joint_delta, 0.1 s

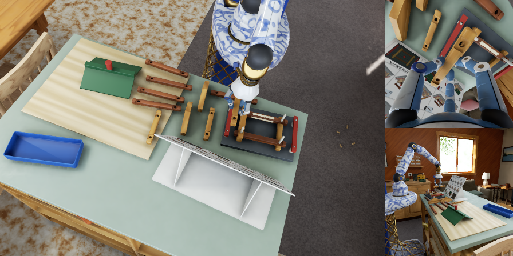R joints 0 23 -9 106 1 52 -88, 494 -64 162, -1 -4 -100, 18 98 -4, 22, tips 0 -17 149, 16 13 147, -15 13 147. Torso joints 572. Base. Camera 1101 -265 1022, -51 5 -86, -3 100 7

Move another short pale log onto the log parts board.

R561515489491504491428485t500526486i494482494m504484496
